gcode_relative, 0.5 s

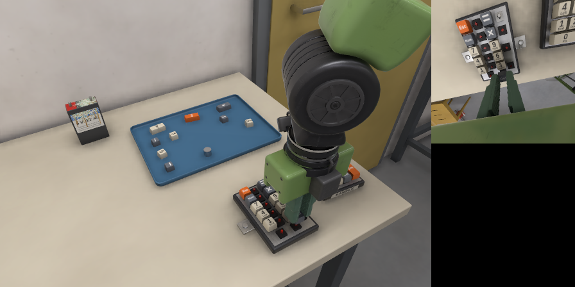R 634 119 42, 1 0 -100, -73 -68 0, 14. Base. Camera 655 434 452, 24 -72 -65, -96 -28 -5

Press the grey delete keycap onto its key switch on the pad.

G91 G1 X-1.1 Y1.3 Z-2.5 A0.0 B0.0 C0.3 S0.0
